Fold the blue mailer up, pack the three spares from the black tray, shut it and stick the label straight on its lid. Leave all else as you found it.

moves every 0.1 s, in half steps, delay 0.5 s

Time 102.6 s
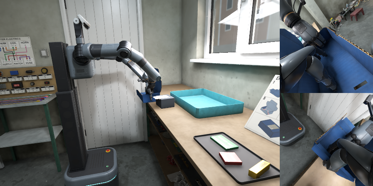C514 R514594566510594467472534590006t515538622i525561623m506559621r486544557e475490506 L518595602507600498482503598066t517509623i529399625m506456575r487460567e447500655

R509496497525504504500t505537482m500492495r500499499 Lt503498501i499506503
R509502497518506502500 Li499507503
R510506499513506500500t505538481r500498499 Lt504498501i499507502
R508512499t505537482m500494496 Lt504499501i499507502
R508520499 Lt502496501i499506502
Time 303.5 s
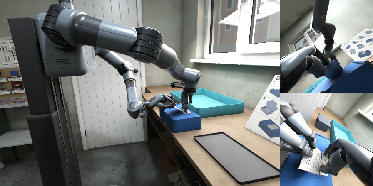C514 R559579458500600499518501598034t517520624i526571624m506571624r487540566e504496371 L543571454588545512455589494000t517459622i524449624m506449624r486457556e473522519

L500500500t500501500i500498500m500498500
Ri501507501m500506502 Lt500501499i500498499m500498499
Ri501508501 Lt501501499i500497500m500497500
Lt501507500i501491500m500491500r500501504
Lt501508501r500501505
Ri501508501m500506502 Lt501508501r500501505
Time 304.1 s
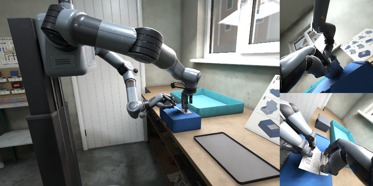C514 R559579458500600500518500598035t517520624i526571625m506572624r487540566e504496371 L542571454588545512455589494000t516462623i524448625m506448624r486457556e472522519

Lt501506501r500501505
Lr500501505
Lr500501504
Ri501508501
Lr500500501
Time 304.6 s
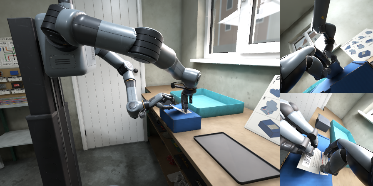C514 R559579457500600500518500598036t517520624i526572625m506573624r487540566e504496371 L542571454588545512455589494014t517470623i525439624m506439624r487458560e472522519

Rm500506503 Lt500499500r500500501
Lt500498500
hold
Lt500498500
R499518498m500507502 Lt500498500
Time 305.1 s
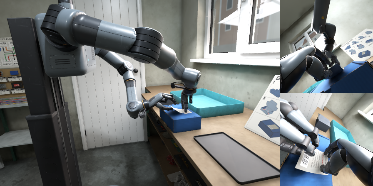C514 R559579457500600500518500598036t517520624i526573625m506573624r487540566e504496371 L542571454588545512455589494020t517474624i525438624m506438624r487460566e472522519

Lt500498500
Ri500504500
L505504502
Rm500507502 L507506502
Ri500503501 L505504502
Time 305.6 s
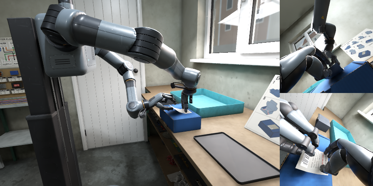C514 R559579457501600500518500598037t517520624i526575625m506572625r487540566e504496371 L542571454588545512455589494017t517472624i525438624m506438624r487460567e472522519

Rm500508503
Ri500502501
Ri500502500m500508502
hold
Ri500501500 L496502501
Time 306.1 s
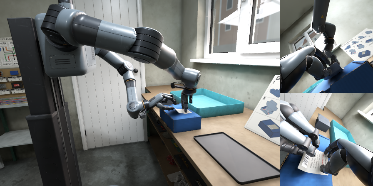C514 R559579458501600500518500598037t517520624i526575625m506573624r487540566e504496371 L543571454588545512455589494016t517470624i525438624m506438624r487460567e472522519

L487502498
L478500499
Ri500500501 L474498499
Ri500499500m500509503 L469496496499500503500t500498500
L463496496499500504500e494500508
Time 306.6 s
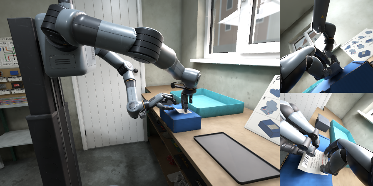C514 R559579458500600500518500598037t517520624i526575625m506573624r487540566e504496371 L542571454588545512455589494016t517471624i525438624m506438624r487460567e472523519

Rm500508502 L456494495500498506500e494500508
L453492493500500506500e485508512
L466494495499500504500e483510512
Ri500499500 L489498500499500503500
hold
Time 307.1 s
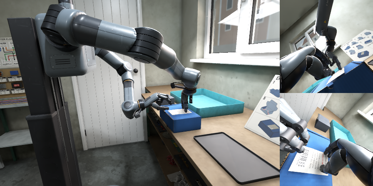C514 R559579458500600500518500598037t517520624i526574625m506574625r487540566e504496371 L532570453587547512453588494015t517469624i525438624m506438624r487460567e470523521

hold
R494496496i500498500m500507503 L493486539499500509500t500502500i500498500m500498501
R485476493e503472480 L481472577497500520500t500503500i500497500m500497501
R466472495i500499500e502466470 L476464594496500525500t500508500i501492500m500491500
R451482494m500496499 L471464591497498522500t500502500i500498500m500498500
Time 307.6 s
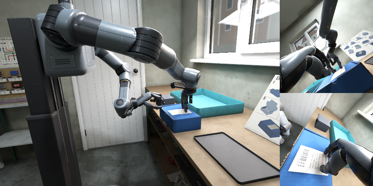C514 R559579458500600500518500598037t517520624i526574625m506574624r487540566e504496371 L526569452586550512451587493014t517469624i525438624m506438624r487460567e468525523

R457504492m500494498 L470464589497498522500t500506500i501494500m500494500e461424588
R476518492m500494498 L474464588497500522500t500502500i500498500m500499500e455414582
R492530496 L479466588497500522500t500507500i501492500m500493500e445406577
R500534500m500498499 L479470584497498522500t500511500i501489500m500489500e438410565
R499524503 L485480552t500511500i501490500m500489500e460444536
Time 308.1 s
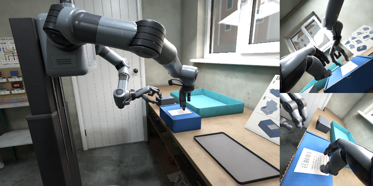C514 R553575457500600498518502598039t517520624i526573625m506580627r487540566e504491365 L521563470577563510437577491025t517474624i525432624m506432624r487460567e463513542

R496512495i500502500 L494492519499500504500
R494494494m500503501
R487476492i500503501 L506502498i500499500
R468470494
R450480492i500500501
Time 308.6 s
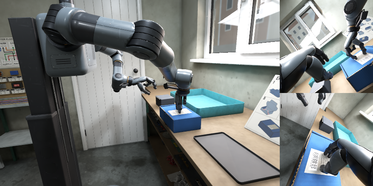C514 R550580456500600499518501598034t517520624i526571624m506571624r487540566e503493365 L514555490564576509424565490046t517484624i526422625m506422625r487460567e450491560

R457502492i500499500m500499500
R477520495
R493532498
R500534500
R500522500
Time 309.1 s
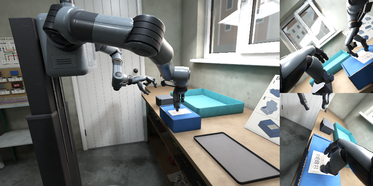C514 R542575454500600498518502598037t517520624i526574625m506574625r487540566e502489359 L515555491564577509424564490052t517488624i527419625m506419625r487460567e450490560

Rm500502501
Rm500503501
Ri500502500
Ri500503500m500503501
hold
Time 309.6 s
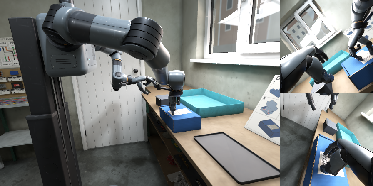C514 R540580454500600499518501598035t517520624i526572624m506571624r487540566e501492359 L514555490564577509424564490052t517488624i527419625m506419625r487460567e450490560

Ri500503501m500504502
Ri500503501
Rm500504502
Ri500504501m500505502
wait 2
R500476487496504501500t500497500i501507501m500508502e499480485
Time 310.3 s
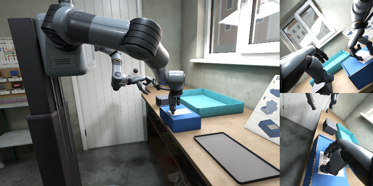C514 R540580454500600500518500598035t517521624i526572624m506572624r487540566e501493358 L514555490564577509424564490052t517488624i527419625m506419625r487460567e450490560

R499440475496510501500e493458462
R500428453500520500500t500493500i501506500m500507500e482456443
R493444428500532500500t500498500i500499499m500499499 L497498499
R493458409500540500500t500493500i500503499m500503499
R495468398500544500500t500497500i500501500m500500499
R498472393500546500500t500492500i501507500m500506500
R498472393498548501500t500498500i500502500m500501500
R496472393498548501500t500494500i501506500m500506500
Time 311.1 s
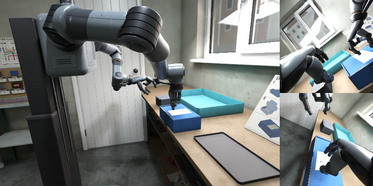C514 R540568444500600499532501595048t517516624i527580625m506581626r487540566e497485346 L515555491564577509424564490052t517488624i527419625m506419625r487460567e450490560

R494472394500546500500t500498500i500502500m500502500
R493474392500546500500t500493500i501507500m500507500
R494476400500544500500t500489500i501510500m500511500
R497484439500528500500
R499496479
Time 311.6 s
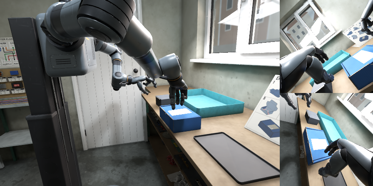C514 R539560419499600499565501576057t517510624i527584625m506584625r487540566e478480326 L515555490564577509424564490052t517488624i527419625m506419625r487460567e450490560

R502500499
Ri500501500
hold
hold
hold
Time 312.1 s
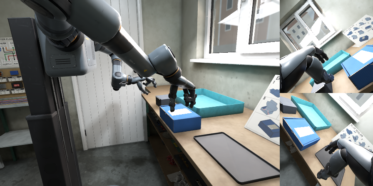C514 R537554397499600500587501550082t517497624i528596625m506596625r487540566e464472318 L514555490564577509424564490052t517488624i527419625m506419625r487460567e450490560

hold
hold
hold
hold
hold
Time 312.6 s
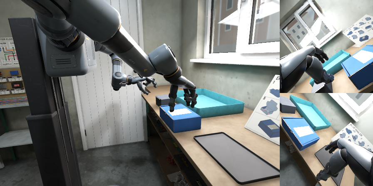C514 R537554397499600499587501550084t517497624i528597625m506597625r487540566e465472318 L515555490564577509424564490052t517488624i527419625m506419625r487460567e450490560

hold
hold
hold
hold
hold
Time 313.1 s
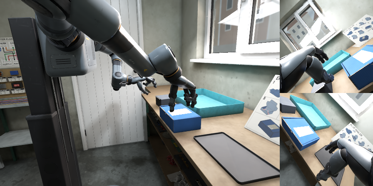C514 R537554397499600499587501550083t517497624i528597625m506597625r487540566e465472318 L515555490564577509424564490052t517488624i527419625m506419625r487460567e450490560

hold
hold
hold
hold
hold
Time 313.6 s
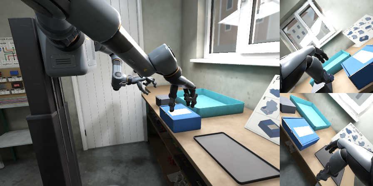C514 R537554397499600499587501550083t517497624i528597625m506597625r487540566e465472318 L515555491564577509424564490052t517488624i527419625m506419625r487460567e450490560

done
